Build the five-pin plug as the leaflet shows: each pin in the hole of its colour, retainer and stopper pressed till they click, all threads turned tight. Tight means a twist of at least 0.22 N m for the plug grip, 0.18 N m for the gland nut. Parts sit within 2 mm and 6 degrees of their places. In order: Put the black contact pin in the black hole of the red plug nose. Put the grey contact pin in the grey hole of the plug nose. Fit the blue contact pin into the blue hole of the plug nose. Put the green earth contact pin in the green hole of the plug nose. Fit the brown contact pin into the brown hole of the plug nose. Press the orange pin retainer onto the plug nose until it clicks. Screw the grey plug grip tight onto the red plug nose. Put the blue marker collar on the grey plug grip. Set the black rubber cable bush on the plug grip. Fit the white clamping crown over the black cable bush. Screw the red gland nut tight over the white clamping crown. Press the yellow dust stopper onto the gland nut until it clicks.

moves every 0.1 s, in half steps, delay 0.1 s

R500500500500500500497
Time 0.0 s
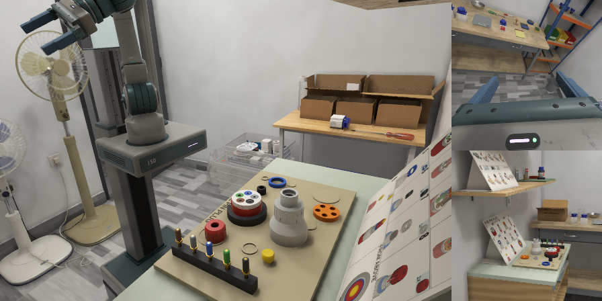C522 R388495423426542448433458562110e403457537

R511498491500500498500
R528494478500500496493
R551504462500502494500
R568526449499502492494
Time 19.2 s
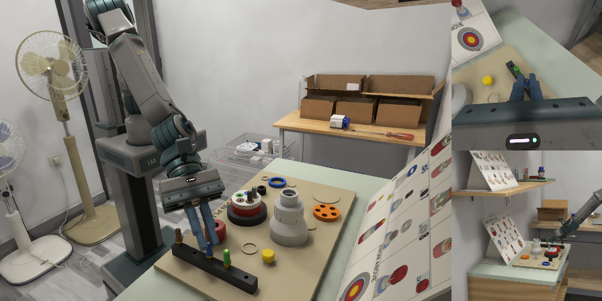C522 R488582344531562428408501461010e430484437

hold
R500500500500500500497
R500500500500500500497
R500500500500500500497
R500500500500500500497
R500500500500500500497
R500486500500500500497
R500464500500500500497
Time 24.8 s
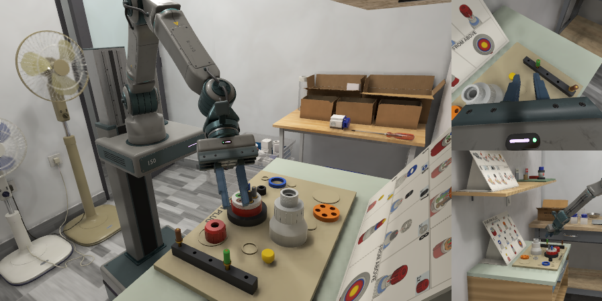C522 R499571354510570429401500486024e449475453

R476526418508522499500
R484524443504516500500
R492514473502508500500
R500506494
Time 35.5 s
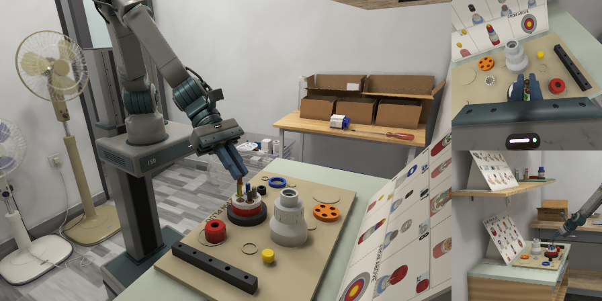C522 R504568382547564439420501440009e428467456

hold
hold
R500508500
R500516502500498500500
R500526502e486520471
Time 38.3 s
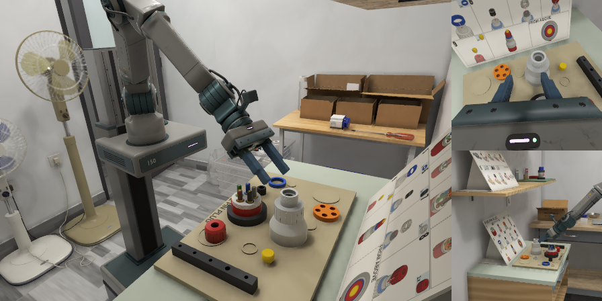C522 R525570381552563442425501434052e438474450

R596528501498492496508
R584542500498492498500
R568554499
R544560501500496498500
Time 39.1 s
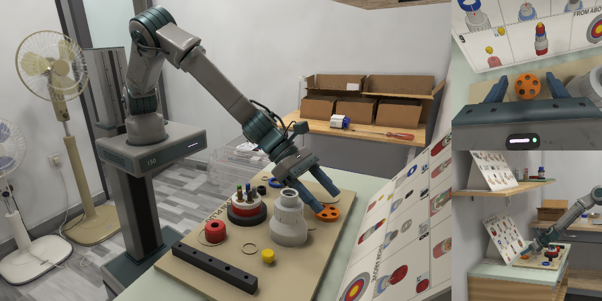C522 R551588381558561446431501428072e455494439

R498500500500500500500
hold
hold
hold
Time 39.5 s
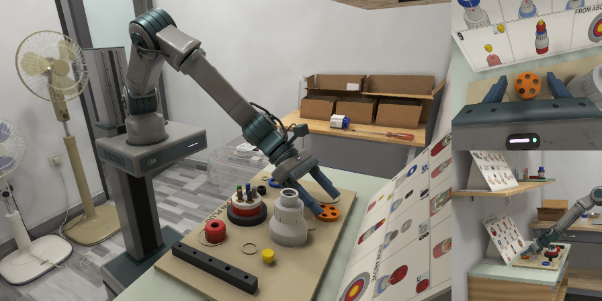C522 R551588381558560445431501428075e455494438

hold
R500512500
R500524500
R500526498
R500518498
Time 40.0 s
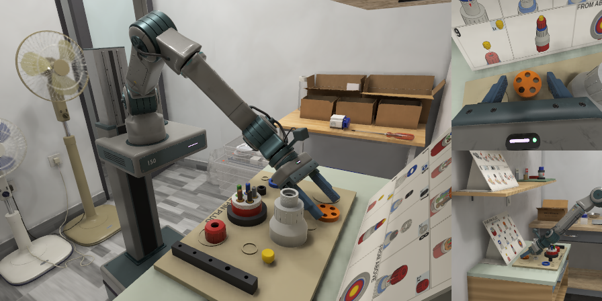C522 R551591381558560445431501428075e455496437

hold
hold
hold
R500500502500500500469
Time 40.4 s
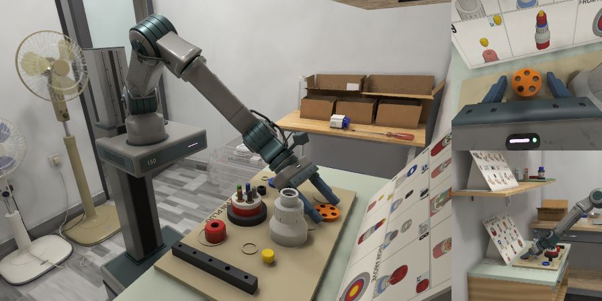C522 R551593381558560445431501428075e455498436

hold
hold
hold
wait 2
R490480501500502500500
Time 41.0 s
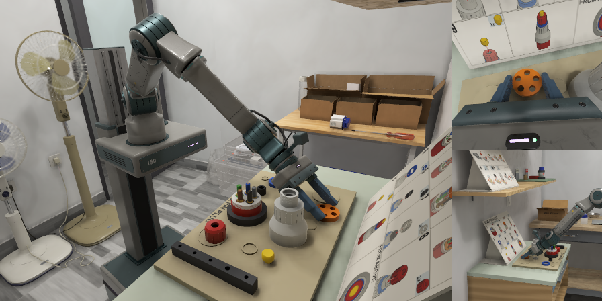C522 R551593381558560445431501428055e455498436

R478460502500506500500
R454446501500512500500
R432448505500516500500
R414450505500520500500
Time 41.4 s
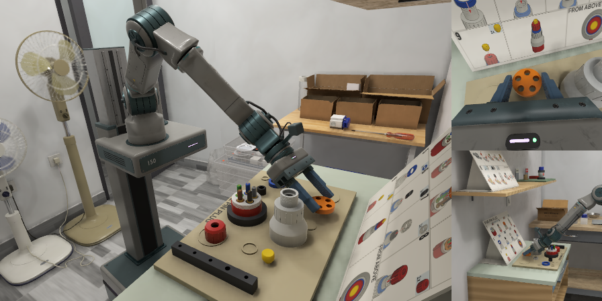C522 R546587382556560443428501430055e453491439

R408450507500524500500
R406452507500524502500
R406454507500524502500
R406460505502524500500
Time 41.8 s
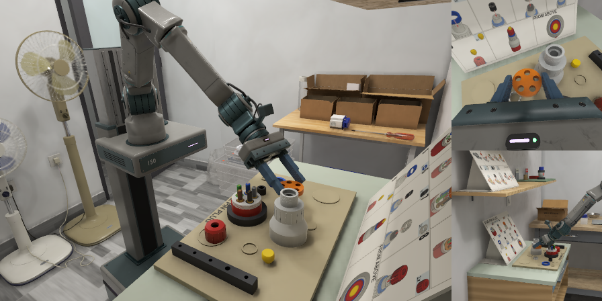C522 R528576383547560435418501442055e444478447

R408468505500524500500
R424492506500520500500
R444516504500514500500
R470524500500508500500
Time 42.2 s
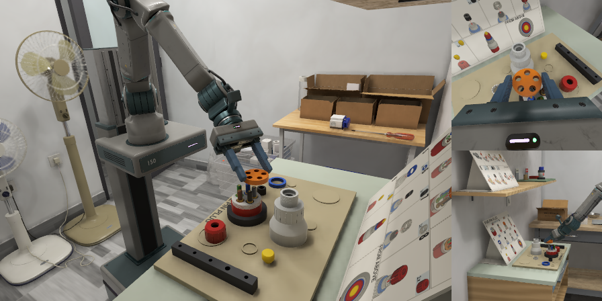C522 R510570385536560429410501456055e437469456

R488516499
hold
hold
hold
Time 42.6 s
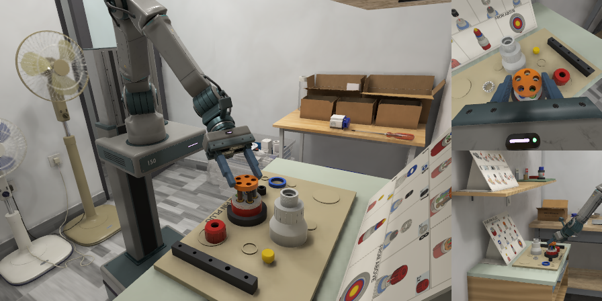C522 R506573385533560427409501459055e436470455

R500506500
R500512500500502502500
R500518500
R502520500
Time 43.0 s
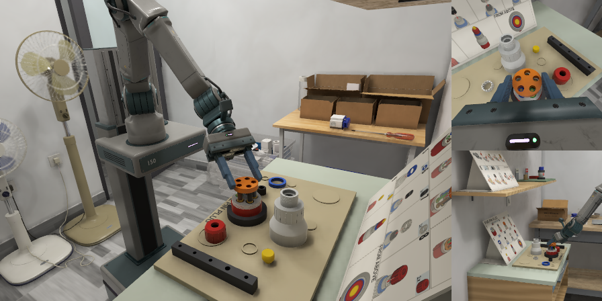C522 R506575385532561427409500460055e437471454

R500524500
R500526500
R500518500
R500510500
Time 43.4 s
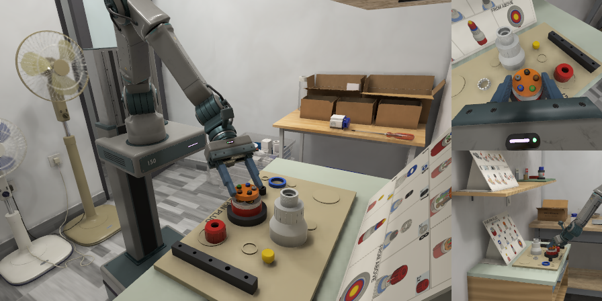C522 R506580385532561427408500460055e438474451

hold
hold
R500506500
R500512498
R500518498
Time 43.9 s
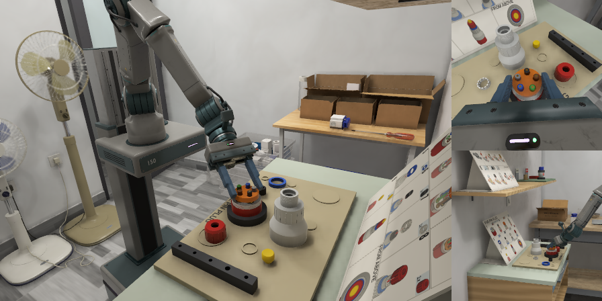C522 R506580385532560427408500460055e439474450

R502522496
R502526496
R502530494
hold
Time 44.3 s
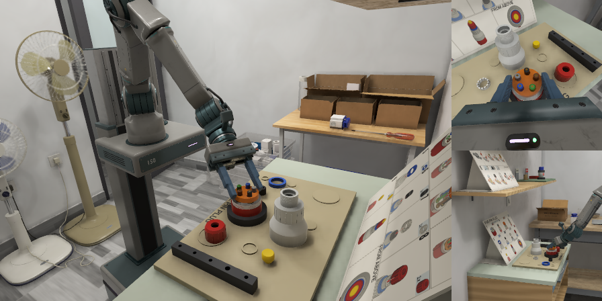C522 R506581385533559426408500460055e439475449

hold
R502522496
R500514498e496504494
R500510500
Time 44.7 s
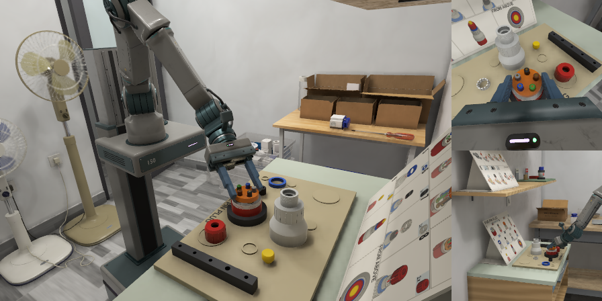C522 R506581385533558426408500460055e439476448

R500508500
hold
hold
R500508500502500502513
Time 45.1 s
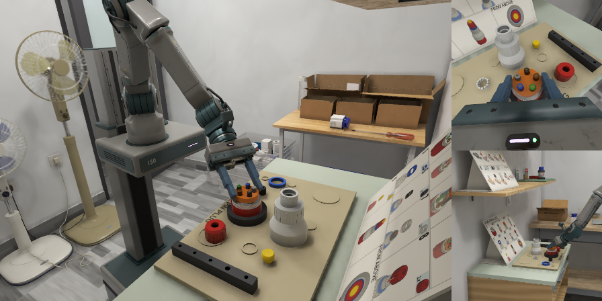C522 R506581385532560426408500460055e438475448

hold
hold
hold
R500484500
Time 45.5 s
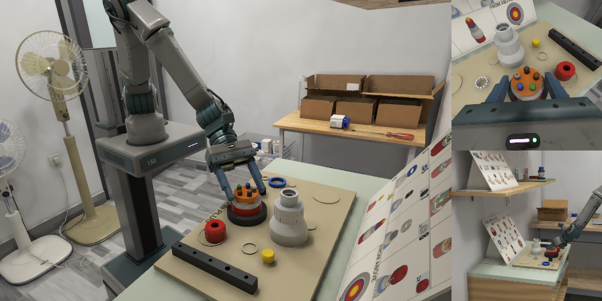C522 R506582385532560427408500460068e438476448

R504460496504500502500
R507450491511498507503
R511456487517498513500
R519468485521498514500
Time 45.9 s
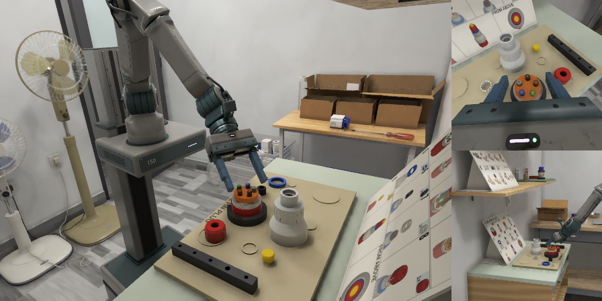C522 R507575384531563429409499460071e438471454

R521474482521498512500
R521480482521496510500
R519486483521496510503
R521490480525496514500
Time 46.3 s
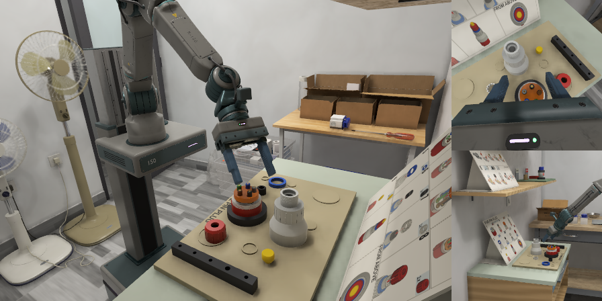C522 R511569380525577441410497457074e442469459

R522492478531496518500
R526494478535496517500
R526494478535494517503
R528494478533494518500
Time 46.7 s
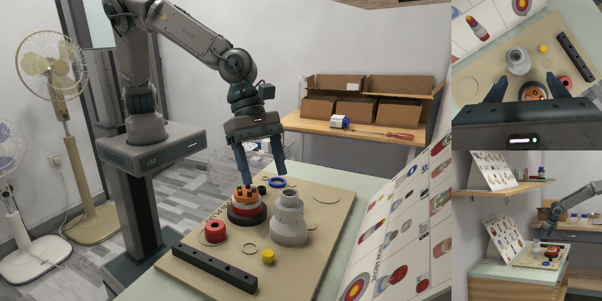C522 R515568376518589457411497455074e439477446

R526496476533494518500
R526498474533494518500
R526498474533494516503
R524502478529496514500
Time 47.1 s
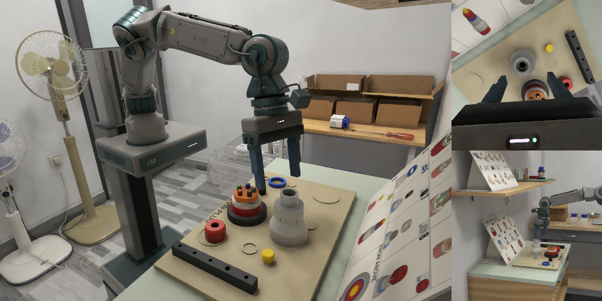C522 R522567370507598484414498450080e447494435

R519506483523496512500
R511508489517498509500
R506506494
R500502496502500502500
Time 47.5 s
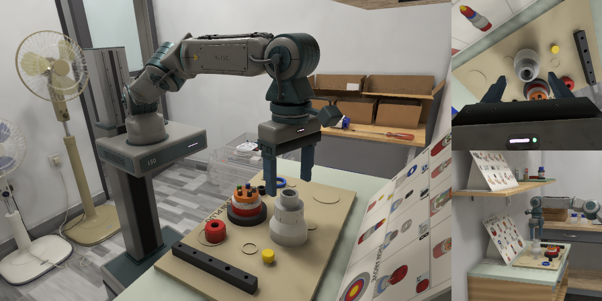C522 R525568367501600500415500447080e464514431

hold
hold
R502500500
hold
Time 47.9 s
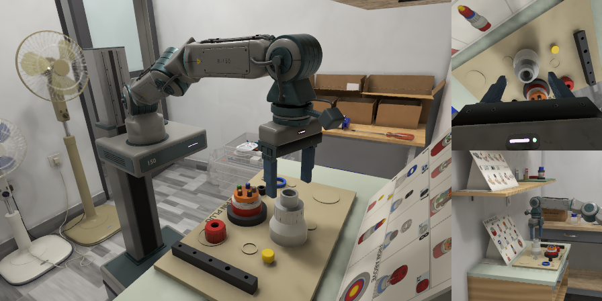C522 R525568367500600501415500447080e466517432

hold
R500518500
R498534500
R498542500
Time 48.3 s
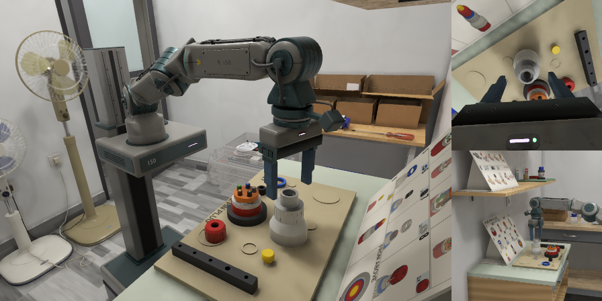C522 R525571367500600501415500447080e466517432

R500540498
R500538500
R500538500
R500528500
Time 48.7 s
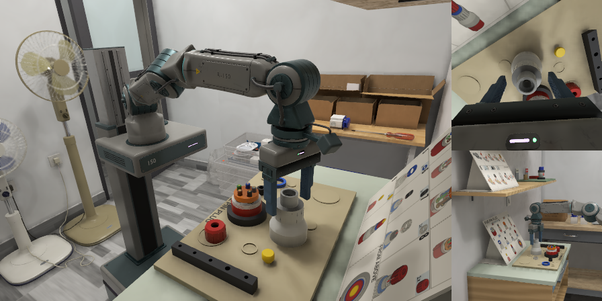C522 R525579367500600501415500447080e464518430

R500522500
R500512500
hold
hold
